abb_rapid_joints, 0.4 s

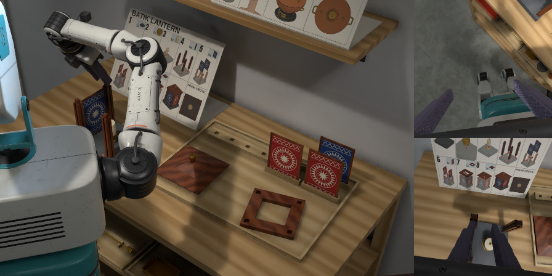R joints 112 18 -110 66 -96 91 -83, 639 -226 1051, 30 -39 -87, -80 -60 -1, 34. L joints 150 32 -100 106 -35 99 -107, 284 112 1211, 0 0 -100, 0 -100 0, 128. Torso joints 347. Base. Camera -885 -145 1991, 76 -21 -61, -25 -97 1
T_ROB_R: MoveAbsJ [112.1,18.0,-109.7,66.0,-95.6,91.1,-82.6], vmax, fine, tool0;
T_ROB_R: g_MoveTo 34.2;
T_ROB_L: MoveAbsJ [150.2,32.3,-100.1,105.7,-35.2,98.9,-106.7], vmax, fine, tool0;
T_ROB_L: g_MoveTo 128.0;
Set_torso [347.5];
Set_base [0.0,0.0,0.0];

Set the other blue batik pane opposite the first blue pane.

T_ROB_R: MoveAbsJ [116.8,29.4,-112.5,74.9,-94.5,95.6,-76.3], vmax, fine, tool0;
Set_base [-0.2,0.0,0.0];
